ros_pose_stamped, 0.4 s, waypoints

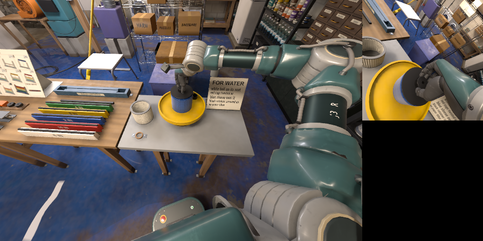R 594 -176 217, 1 0 -100, 100 5 0, 32, tips 15 23 124, 21 70 125, 4 71 125, -12 66 122, -28 67 109. Base. Camera 124 -27 599, 58 -18 -80, -31 -95 0
pose: {position: {x: 0.5939, y: -0.1760, z: 0.2170}, orientation: {x: 0.691, y: 0.723, z: 0.000, w: 0.003}}
gripper: {position: 0.0322}
thumb: {thumb_x: 0.0146, thumb_y: 0.0232, thumb_z: 0.1243}
index: {index_x: 0.0210, index_y: 0.0696, index_z: 0.1252}
middle: {middle_x: 0.0038, middle_y: 0.0711, middle_z: 0.1251}
ring: {ring_x: -0.0123, ring_y: 0.0656, ring_z: 0.1219}
little: {little_x: -0.0276, little_y: 0.0670, little_z: 0.1093}
base: {forward: 0.0000, left: 0.0000, turn_left: 0.000}

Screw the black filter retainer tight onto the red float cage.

pose: {position: {x: 0.5921, y: -0.1782, z: 0.2183}, orientation: {x: 0.692, y: 0.720, z: 0.036, w: 0.038}}
gripper: {position: 0.0380}
thumb: {thumb_x: 0.0139, thumb_y: 0.0201, thumb_z: 0.1244}
index: {index_x: 0.0211, index_y: 0.0733, index_z: 0.1254}
middle: {middle_x: 0.0038, middle_y: 0.0748, middle_z: 0.1253}
ring: {ring_x: -0.0123, ring_y: 0.0689, ring_z: 0.1219}
little: {little_x: -0.0276, little_y: 0.0702, little_z: 0.1093}
base: {forward: -0.0007, left: -0.0001, turn_left: 0.000}
